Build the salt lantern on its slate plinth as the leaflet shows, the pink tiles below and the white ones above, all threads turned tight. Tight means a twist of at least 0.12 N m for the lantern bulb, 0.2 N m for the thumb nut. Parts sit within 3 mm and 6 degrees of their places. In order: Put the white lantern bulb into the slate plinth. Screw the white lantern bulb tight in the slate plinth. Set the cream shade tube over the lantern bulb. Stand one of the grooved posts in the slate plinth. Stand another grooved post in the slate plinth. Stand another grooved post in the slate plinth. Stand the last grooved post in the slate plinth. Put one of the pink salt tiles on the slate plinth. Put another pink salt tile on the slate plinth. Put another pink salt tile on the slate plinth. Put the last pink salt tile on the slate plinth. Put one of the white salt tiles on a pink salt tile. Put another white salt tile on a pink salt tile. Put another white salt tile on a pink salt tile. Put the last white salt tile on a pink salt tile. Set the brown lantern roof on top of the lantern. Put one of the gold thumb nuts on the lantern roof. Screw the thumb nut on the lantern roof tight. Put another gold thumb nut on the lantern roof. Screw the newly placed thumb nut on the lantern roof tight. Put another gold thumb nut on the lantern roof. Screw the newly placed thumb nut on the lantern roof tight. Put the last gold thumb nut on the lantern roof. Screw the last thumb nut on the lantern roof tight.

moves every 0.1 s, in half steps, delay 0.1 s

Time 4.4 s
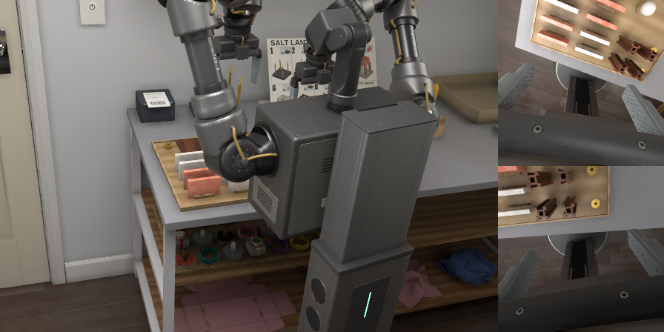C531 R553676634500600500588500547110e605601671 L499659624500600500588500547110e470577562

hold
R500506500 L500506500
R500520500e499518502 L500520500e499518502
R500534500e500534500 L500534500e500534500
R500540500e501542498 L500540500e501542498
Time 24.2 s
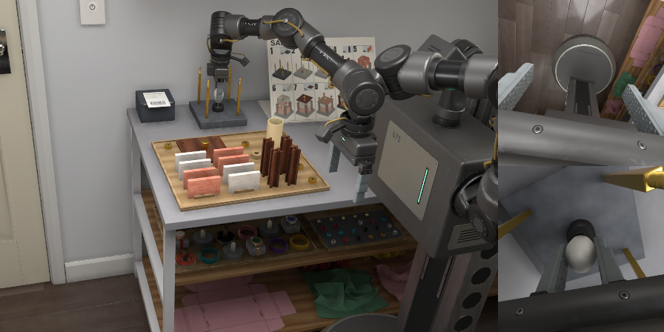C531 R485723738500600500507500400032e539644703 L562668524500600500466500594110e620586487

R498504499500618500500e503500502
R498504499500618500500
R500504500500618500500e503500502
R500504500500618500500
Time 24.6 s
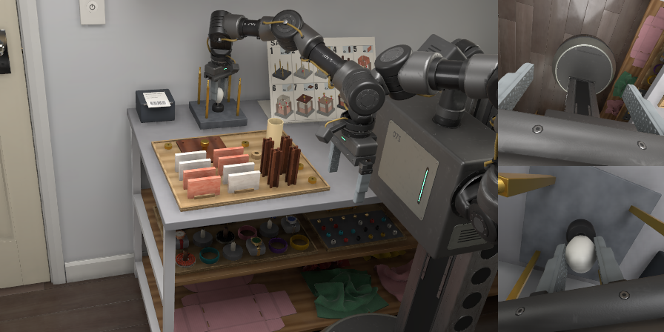C531 R485723738500600500428500431032e538645703 L562668524500600500466500594110e620586487

R500504500500616500500e503500502
R498504499500616500500
R498504499500616500500e502500501
R498504499500618500500
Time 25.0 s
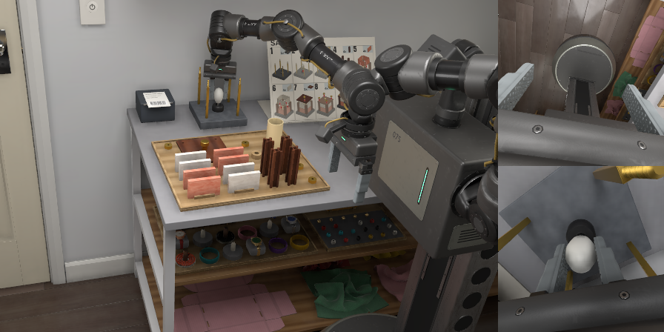C531 R485723738500600500400500509032e538646704 L562668524500600500466500594110e620586487

R498504499500618500500e502500501
R500504500500618500500e502496501
R500504500500616500500e500498500
R498504499500616500500e500500500
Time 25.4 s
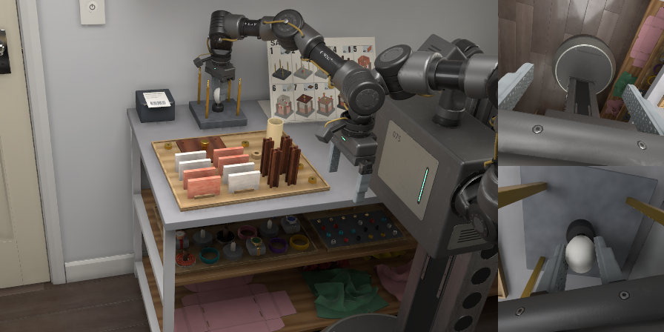C531 R485723738500600500443500582032e538645704 L562668524500600500466500594110e620586487

R498504499500616500500e500502500
R498504499499616502500e500504503
R498504499499616502500e500504503
R500504500500620500500e502500501
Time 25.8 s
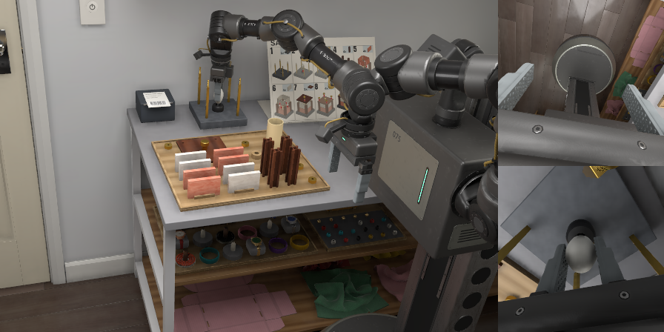C531 R485723738500600500524500597032e538645703 L562668524500600500466500594110e620586487

R500502500500618500500
R498504499500600500513
R498502499500520500500
R498502499500432500500
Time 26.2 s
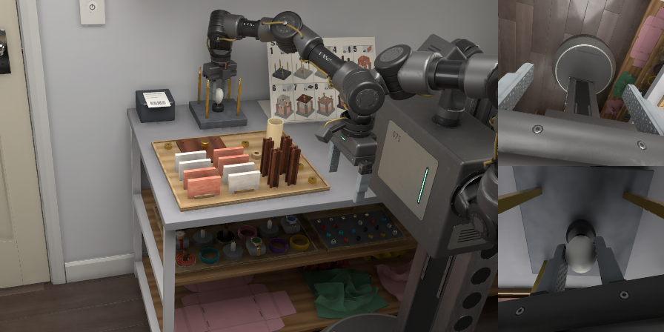C531 R485723738500600500583500555032e538647703 L562668524500600500466500594110e620586487

R498502499500388500500
R500500500500380500500
R503498500500380500500e509470495
R503498500500380500500
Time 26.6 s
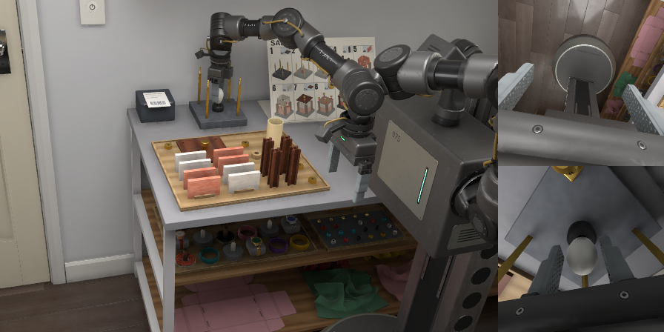C531 R485724738500600500519500598045e539644703 L562668524500600500466500594110e620586487

R500498500500380500500
R500500500500380500500
R500500500500382500500
R500500500500382500500
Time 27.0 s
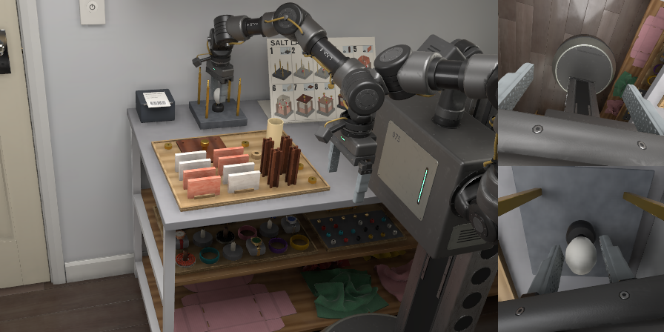C531 R485724738500600500435500576045e540638701 L562668524500600500466500594110e620586487

R500498500500380500500
R500500500500380500500
R500500500499382502500
R500500500499380502500
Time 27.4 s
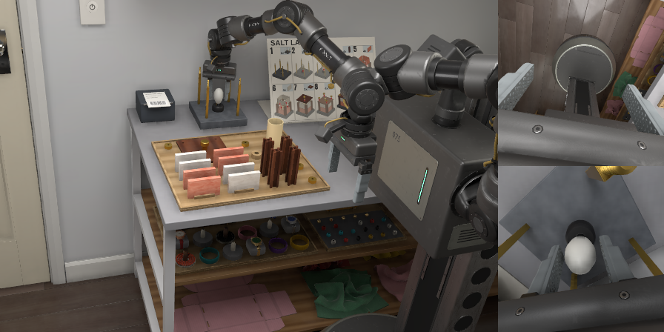C531 R485724738500600500400500497045e539634698 L562668524500600500466500594110e620586487

R500498500500380500500
R500500500500380500500
R500500500500380500500
R501500498499380502500
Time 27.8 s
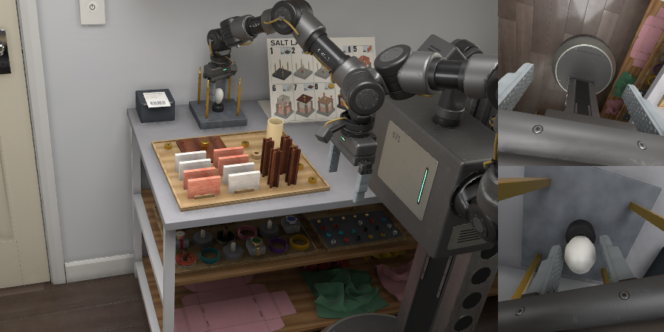C531 R485724738500600500440500420045e538632695 L562668524500600500466500594110e620586487

R501498498499382502500
R500498500500382500500
R500500500500382500500
R500500500499382502500
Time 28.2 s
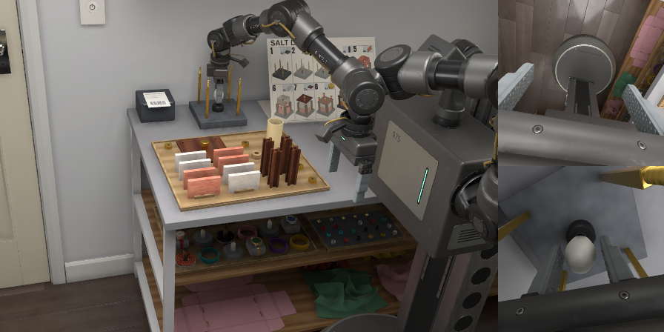C531 R485724738501600500525500403045e535632692 L562668524500600500466500594110e620586487

R500500500499380502500
R500500500500388500484
R500500500500430500500
R500500500500472500500
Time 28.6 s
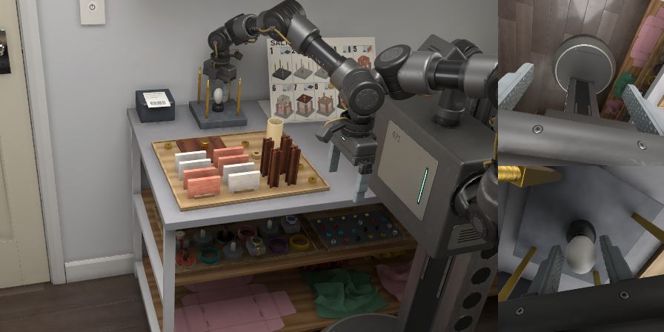C531 R485724738500600500588500452045e532633690 L562668524500600500466500594110e620586487

hold
hold
hold
R500498500500502500495
hold
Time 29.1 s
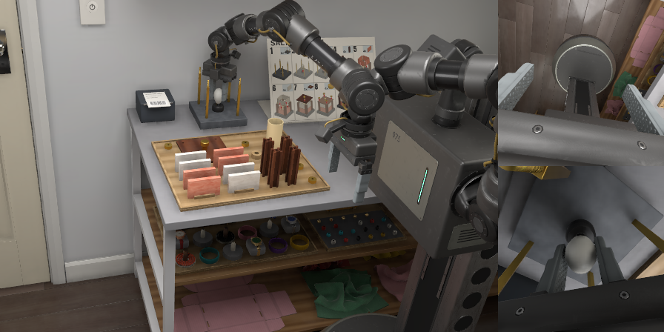C531 R485724738500600500591500458033e532634690 L562668524500600500466500594110e620586487

hold
R500498500500550500500
R500498500500600500500
R500498500500618500500
R500498500499618502500
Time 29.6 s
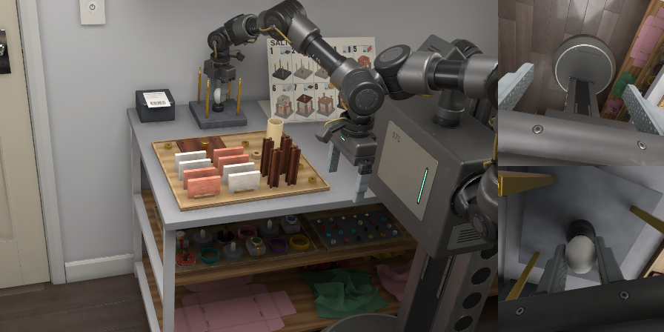C531 R485724738501600500569500428033e533633690 L562668524500600500466500594110e620586487

R500500500500620500500
R500500500500620500500
R501500498500620500500
R501500498500620500500
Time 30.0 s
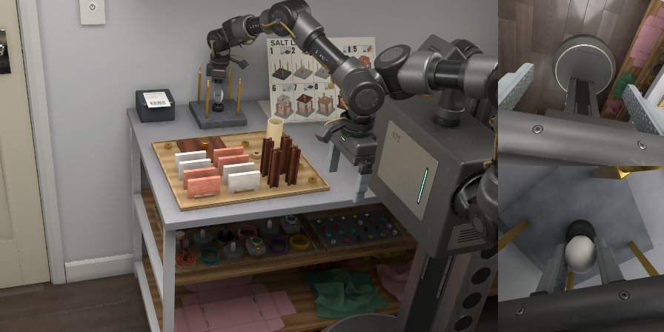C531 R485724738500600500488500401033e536632693 L562668524500600500466500594110e620586487

R501500498500620500500
R501500498500620500500e507504511
R501500498500620500500
R500500497500620500500
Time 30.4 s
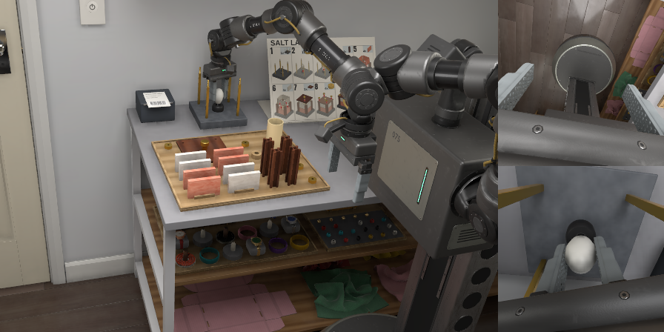C531 R485724738500600500415500447033e539632697 L562668524500600500466500594110e620586487

R500500497500618500500
R500500497500620500500
R500500497500620500500
R498500499500618500500
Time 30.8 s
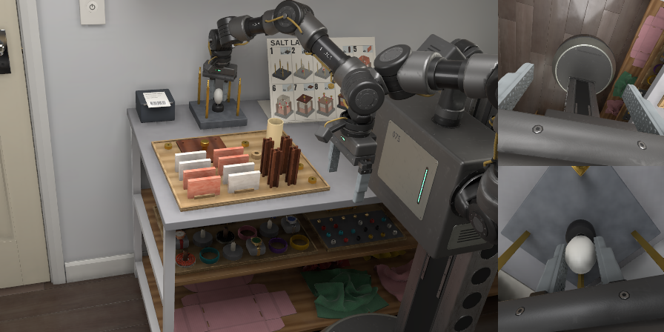C531 R485724738500600500406500534033e540635700 L562668525500600500466500594110e620586487

R498500499499620502500
R498500499499620502500
R498500499499620502500
R498498499500618500500
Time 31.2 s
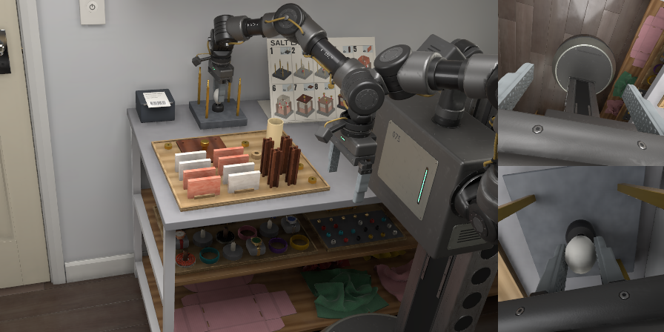C531 R485724738500600500467500595033e540640702 L562668524500600500466500594110e620586487

R498498499500618500500
R498498499500620500500
R498498499502620501500
R497498500502604501513
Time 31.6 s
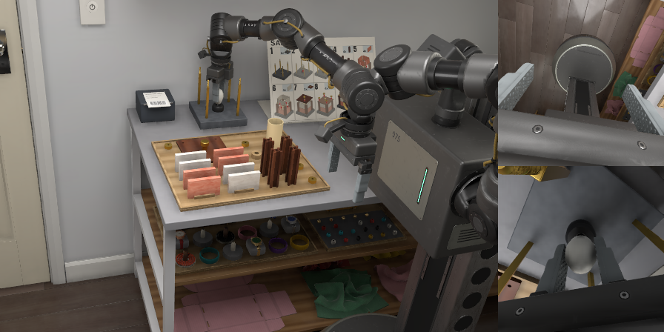C531 R485724738501600500553500585033e539645703 L562668524500600500466500594110e620586487

R497498500500520500500
R497498500500430500500
R497498500502386501500
R500500500502378501500
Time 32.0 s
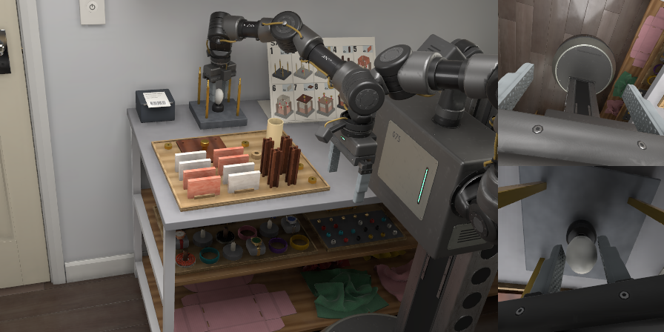C531 R485724738501600500568500573046e538646703 L562668524500600500466500594110e620586487

R503500500500378500500
R502500501500380500500
R500500500500380500500
R500500500500380500500
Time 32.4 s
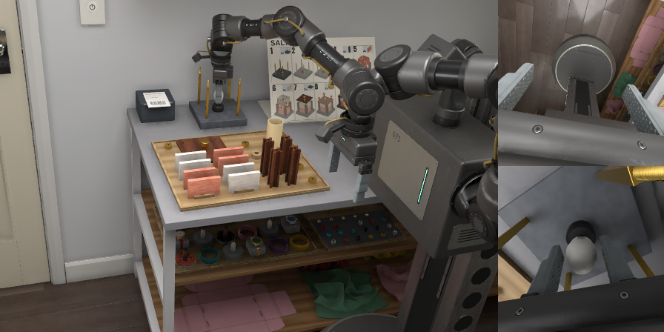C531 R485724738500600500484500599046e540641703 L562668524500600500466500594110e620586487

R500498500500380500500
R500498500500380500500
R500500500500380500500
R501500498500382500500
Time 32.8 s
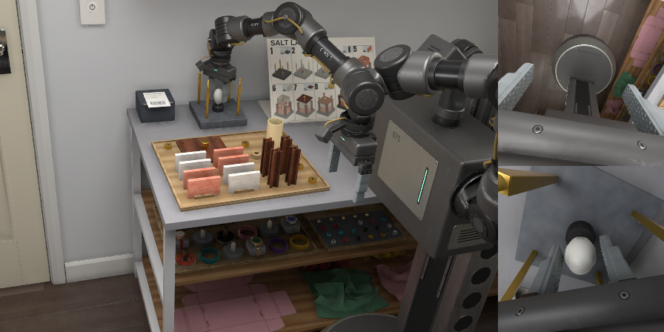C531 R485724738500600500413500549046e540637700 L562668524500600500466500594110e620586487

R500498500500380500500
R500498500499380502500
R500500500499382502500
R500500500500380500500
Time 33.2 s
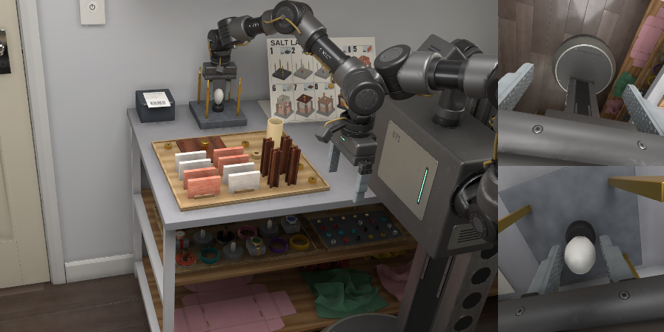C531 R485724738500600500407500463046e539633697 L562668524500600500466500594110e620586487

R500500500502380501500
R500498500500382500500
R503500500500380500500
R500498500499380502500
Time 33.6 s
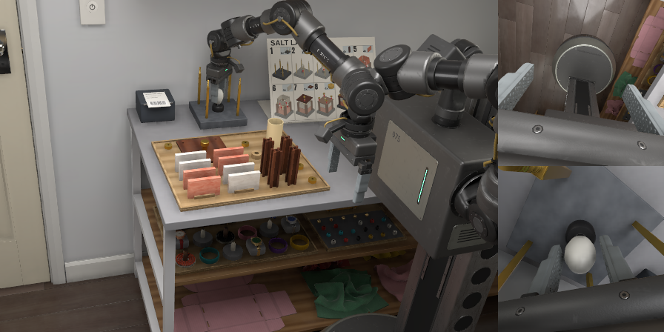C531 R485724738500600500470500405046e537632694 L562668524500600500466500594110e620586487

R500500500499380502500
R500500500500382500500e479510484
R500500500500382500500
R498500499500398500483
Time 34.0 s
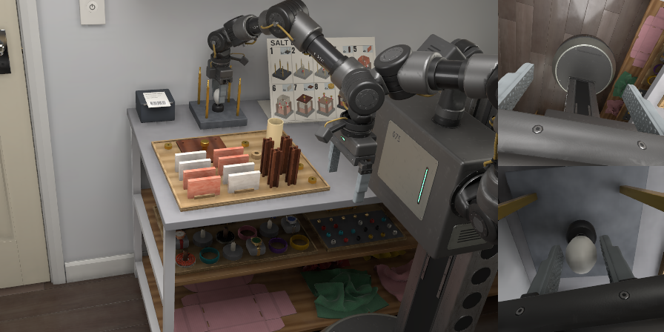C531 R485724738500600500556500417046e533632691 L562668524500600500466500594110e620586487

R500500500500480500500
R501498498499570502500
R500498500499614502500
R500498500500620500500
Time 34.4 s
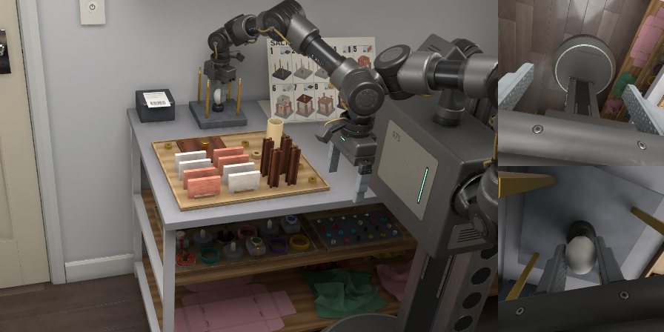C531 R485725738500600500570500429033e533633690 L562668524500600500466500594110e620586487

R500498500500620500495
R498498499500622500500
R498498499500622500500
R498498499499618502500
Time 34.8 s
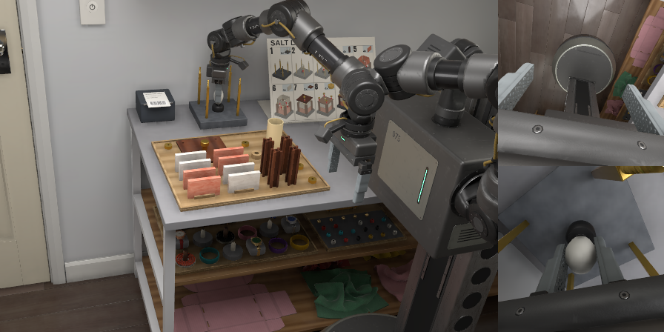C531 R485725738501600500487500401033e536632693 L562668524500600500466500594110e620586487

R498498499502618501500
R498498499502620501500
R498498499500620500500
R498498499500620500500
